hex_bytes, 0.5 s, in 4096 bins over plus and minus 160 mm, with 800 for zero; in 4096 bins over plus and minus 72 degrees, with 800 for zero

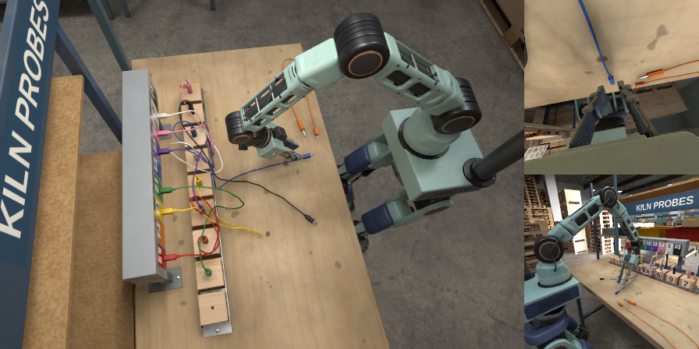R 143 941 512, 62 77 18, -29 0 96, 30. Base. Camera 1008, 4 91 41, 100 -4 0

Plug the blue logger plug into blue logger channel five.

7B280BA3780A80080CC81800800800
